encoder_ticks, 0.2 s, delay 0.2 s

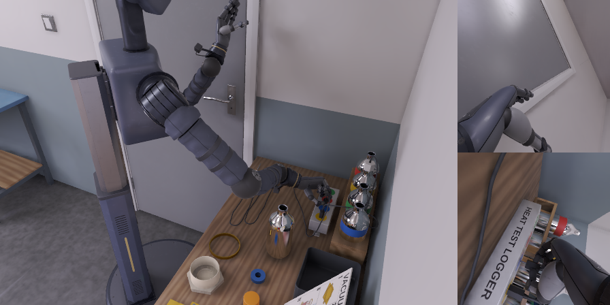R joints 37 28 -72 66 -29 -71 37, 617 -343 81, 22 -89 -39, 97 24 1, 5, tips 18 33 106, 18 60 108, 7 45 65, -10 43 58, -21 41 52. L joints 30 12 -40 133 -86 -56 142, 450 109 694, 69 -35 64, -2 -88 -47, 96, tips 15 12 123, 21 -106 124, 4 -106 125, -13 -107 122, -28 -104 102. Torso joints 796. Base. Camera -112 -1081 987, 33 75 -57, 92 -40 0
2466,2368,1231,2802,1716,1245,2469,5,18,33,106,18,60,108,7,45,65,-10,43,58,-21,41,52,2392,2188,1589,3560,1072,1414,3658,96,15,12,123,21,-106,124,4,-106,125,-13,-107,122,-28,-104,102,796,0,0,2048

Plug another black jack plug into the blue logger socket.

2463,2358,1229,2778,1708,1256,2482,1,18,35,104,18,56,107,7,44,65,-10,43,57,-21,41,53,2392,2188,1589,3559,1071,1414,3659,96,15,12,123,21,-106,124,4,-106,125,-13,-107,122,-28,-104,102,796,0,0,2048
